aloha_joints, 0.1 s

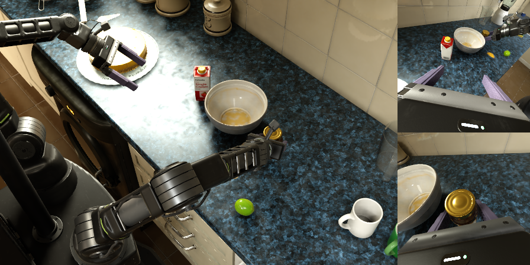R joints 26 27 17 104 26 11 110, 675 -222 43, 67 32 -67, 43 -90 0, 69. L joints -25 -18 -34 126 20 44 107, 462 191 189, 48 -58 -66, -73 -68 6, 110. Torso joints 536. Camera -67 -825 1281, 37 50 -78, 76 -64 -5
[-0.443, -0.306, -0.599, 2.197, 0.352, 0.770, 1.871, 1.00, 0.446, 0.478, 0.304, 1.811, 0.445, 0.186, 1.922, 0.63, 0.536]

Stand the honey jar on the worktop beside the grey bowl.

[-0.443, -0.305, -0.599, 2.196, 0.352, 0.770, 1.871, 1.00, 0.445, 0.480, 0.304, 1.812, 0.445, 0.184, 1.922, 0.77, 0.536]
